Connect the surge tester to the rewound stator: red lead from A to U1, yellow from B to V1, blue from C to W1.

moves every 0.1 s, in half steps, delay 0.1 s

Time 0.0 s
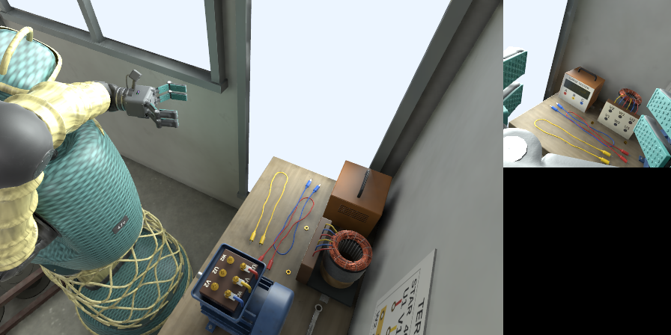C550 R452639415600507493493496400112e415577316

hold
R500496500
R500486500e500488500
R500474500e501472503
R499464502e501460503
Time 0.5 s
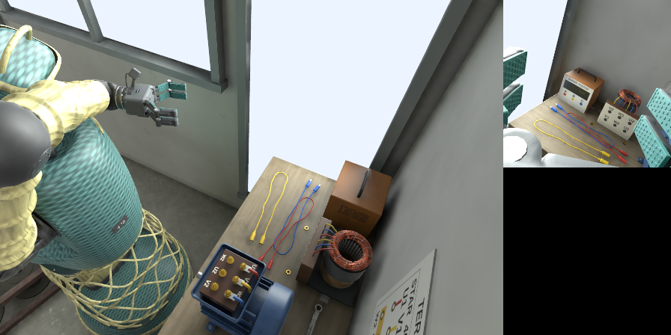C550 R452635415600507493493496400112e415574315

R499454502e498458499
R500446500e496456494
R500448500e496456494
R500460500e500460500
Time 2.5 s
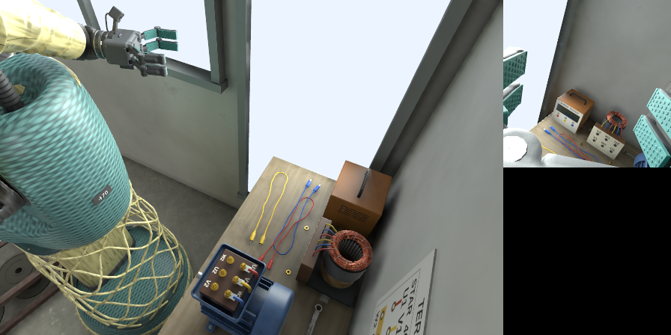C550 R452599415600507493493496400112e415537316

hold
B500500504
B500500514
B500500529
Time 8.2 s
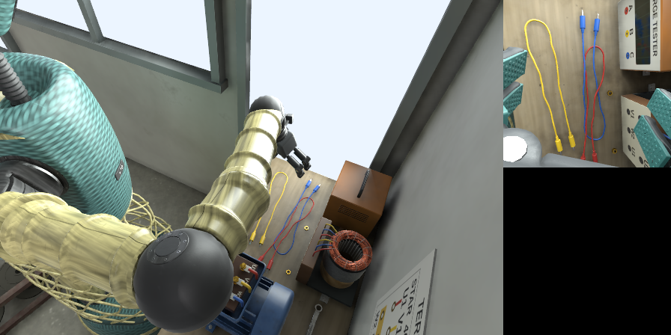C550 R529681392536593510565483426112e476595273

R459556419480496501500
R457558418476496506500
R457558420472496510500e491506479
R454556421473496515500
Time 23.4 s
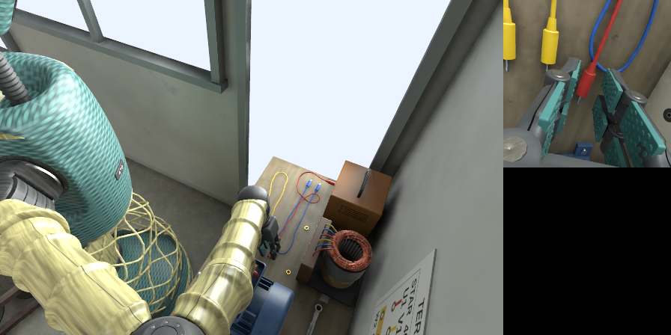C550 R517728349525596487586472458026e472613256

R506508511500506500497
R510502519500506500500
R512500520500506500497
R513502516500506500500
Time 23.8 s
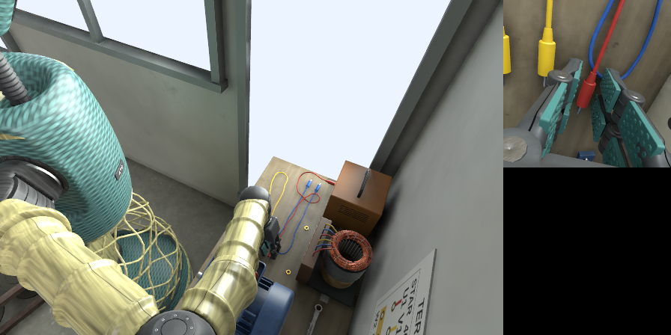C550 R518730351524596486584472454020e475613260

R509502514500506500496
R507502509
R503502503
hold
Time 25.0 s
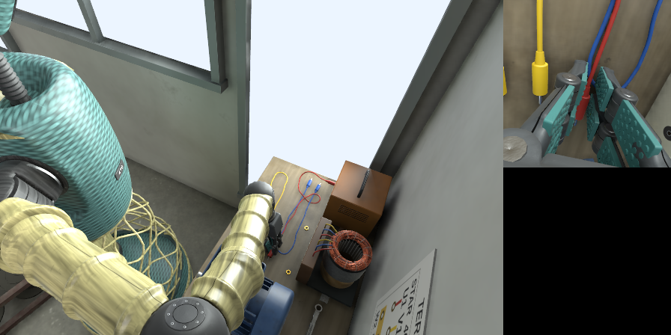C550 R520729354524596485583472452012e477613262

R494468500504474500500e474490464
R493466497511448500500
R497476490510438497500
R503486488503436493500
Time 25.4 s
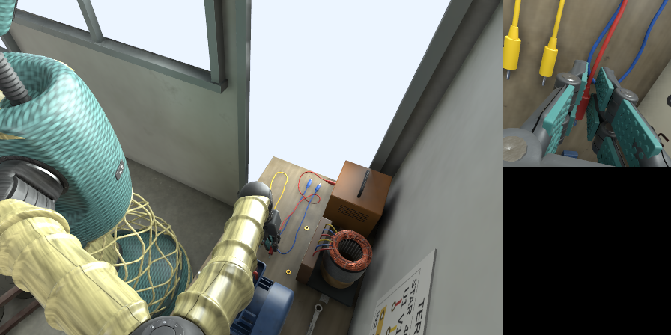C550 R519723353528596498594473478012e469611253

R504492489495436491500
R503492488487438495500
R500492485482438497500e486482492
R499492487481438499500
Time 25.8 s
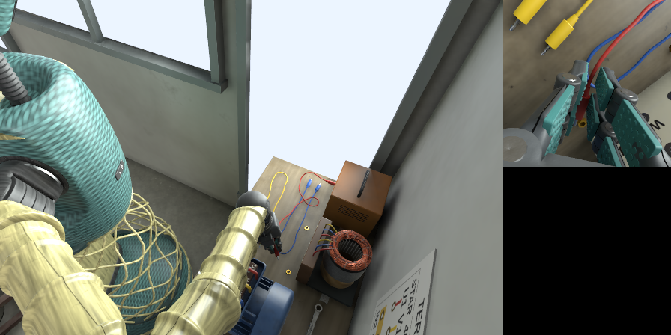C550 R519722350531595504592469526012e465608249

R500494485485438500500
R499496482488438504500
R499500480499440508500e474482479
R502500484508444512500e473482481
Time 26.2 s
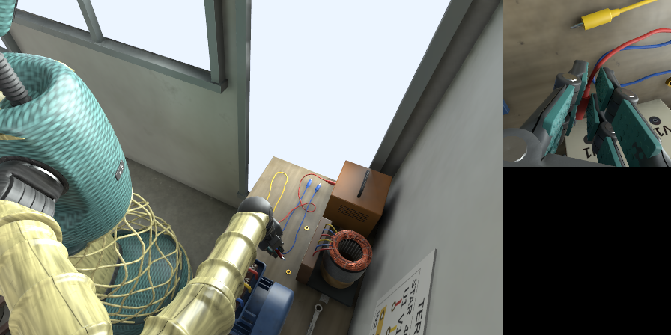C550 R519721346525596510571474566012e460604246

R509500482512450509500e474502473
R516502481513452505500
R518504481510466502500
R519504486
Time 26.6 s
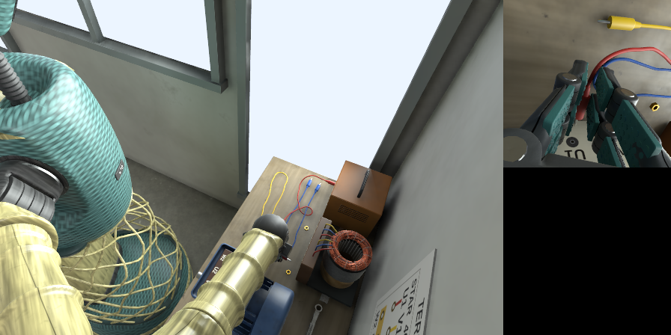C550 R522721342515596525547471583012e455607240

R511502494
R505500498
hold
hold
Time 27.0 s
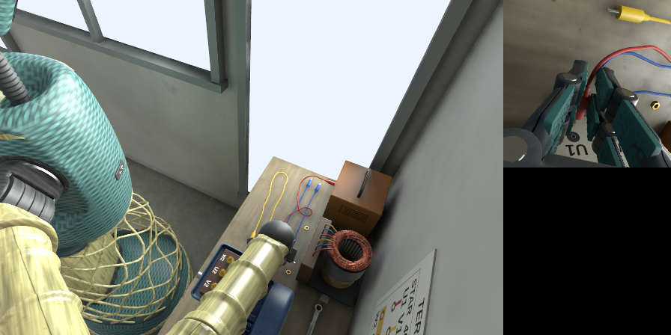C550 R524722341515596525546471584012e455608240

hold
hold
R499498504
hold
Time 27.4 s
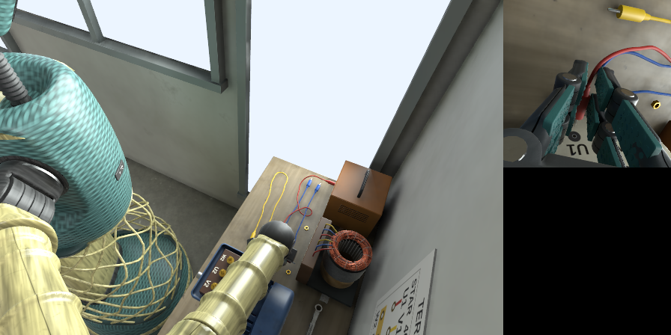C550 R524722341515596525546471584012e455608240

hold
R506496500501498503500
R512494498
R514496497501498503500
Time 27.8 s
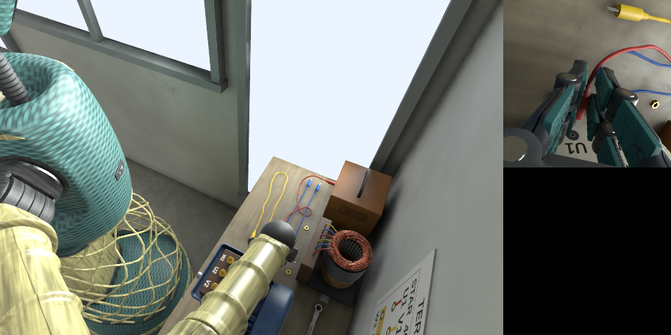C550 R525721341514596526546471584012e456608240

R515498495
R512500496
R507502499
R505502498
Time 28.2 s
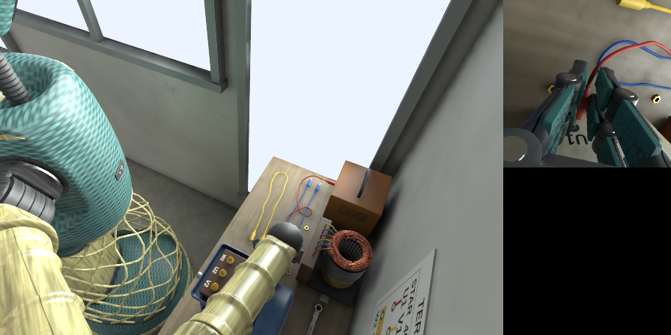C550 R527721340513596526546471584012e456609240

R507502499
R508502497
R506500496
hold
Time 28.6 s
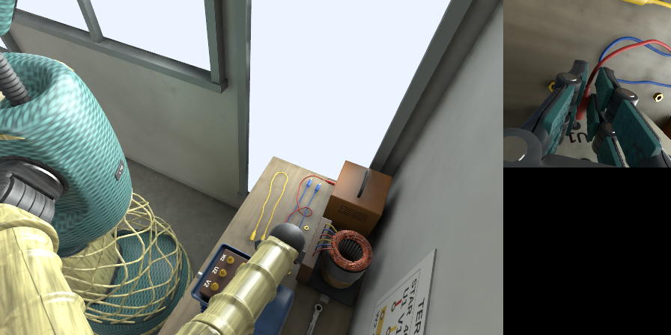C550 R528721339513596526546471584012e456610240

R504500500
hold
hold
R510500496
R516500491
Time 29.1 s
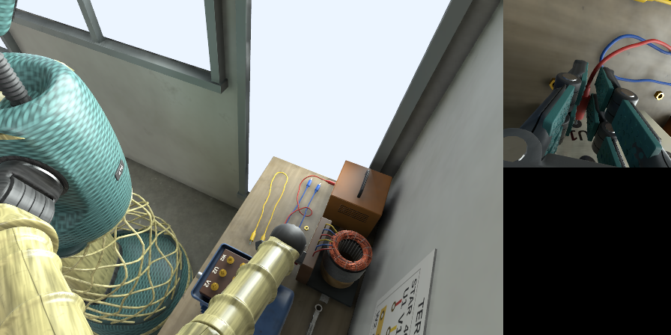C550 R529721339513596526546471584012e456610240

R516500491
R516500491
R514500491
R509500493
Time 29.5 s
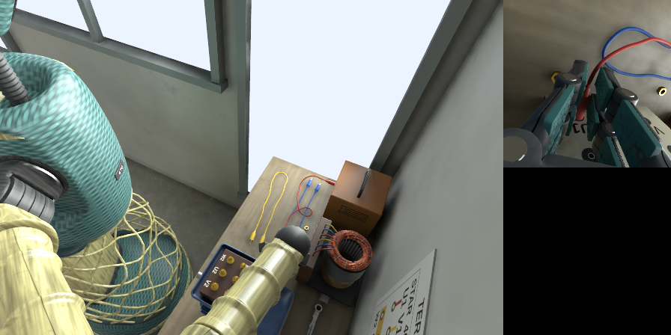C550 R531721338512596526545471584012e456611240

R507500494499502497500
hold
hold
R503500499
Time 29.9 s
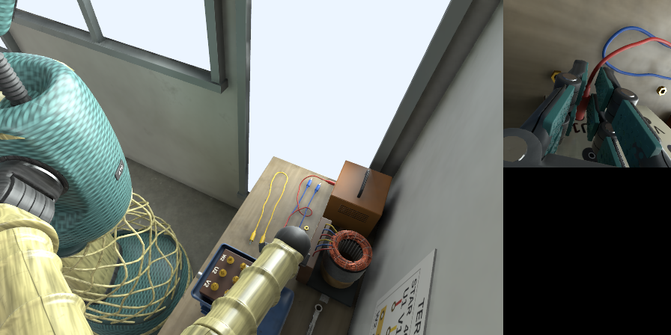C550 R531721338513596526545471584012e456611239

R499500502
R497500503
hold
R499498504
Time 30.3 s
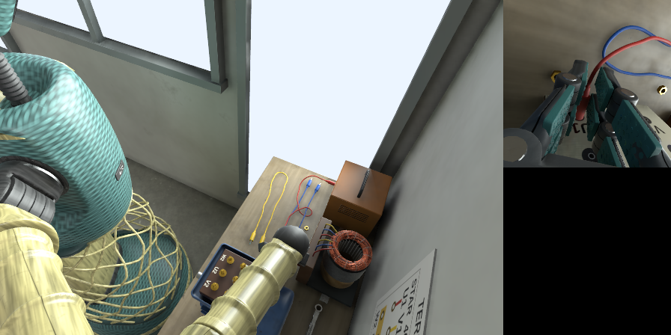C550 R531722338514596526546471584012e456610240

hold
hold
R499498504500498500510
R499498502
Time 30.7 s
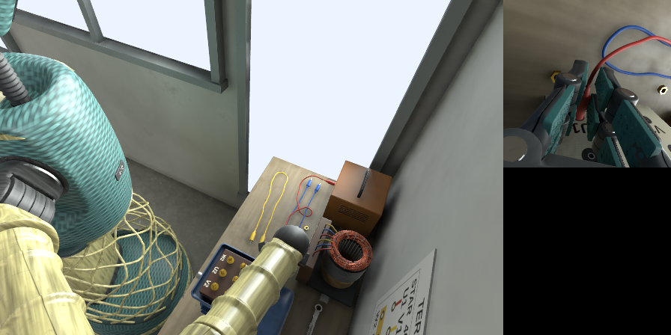C550 R531721338513596526546471584014e457610240

R499500502500500500500
hold
R498492499
R493476497
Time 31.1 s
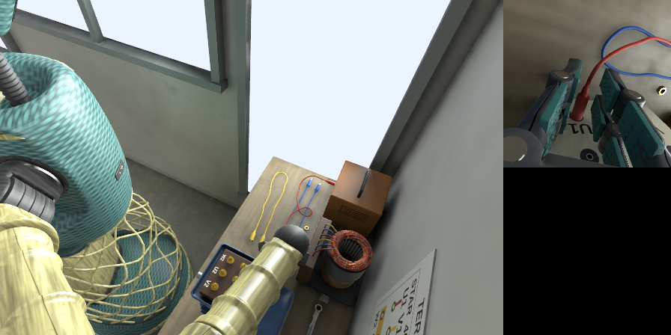C550 R531721338513596526546471584022e456610240

R483460510500502500500
R471448536497508501500
R467454551494520498500e509430542
R473476547488534493500e521412566
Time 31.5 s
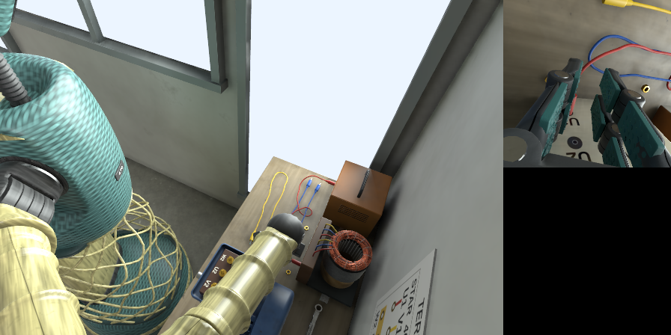C550 R526713342515596524550472582022e455605240

R477492540485544490510
R478500539489550489500
R479500537497554490534e527478550
R475498535504558495500e523502529
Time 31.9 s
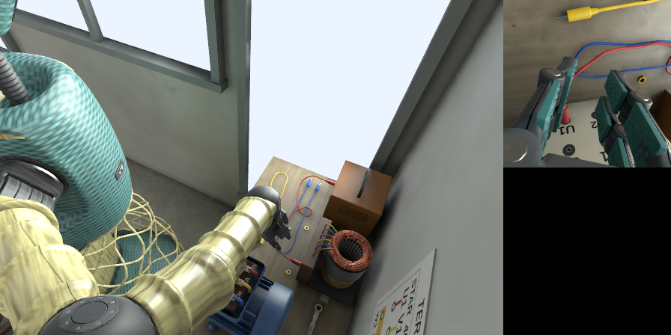C550 R521711352529595508575472559044e462589257

R473498535513562501540
R471498536518564503500
R470498533520564504539
R467496530515562506500
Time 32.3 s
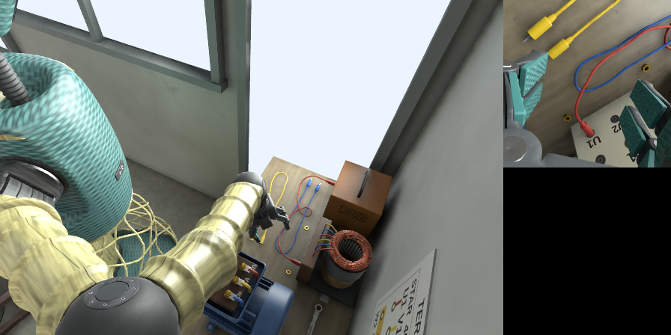C550 R515710360531595505594469515095e465590261

R465496527507562509517
R469500524497560507500
R474504522492552503500e531488562
R482508512493538501500e526496549
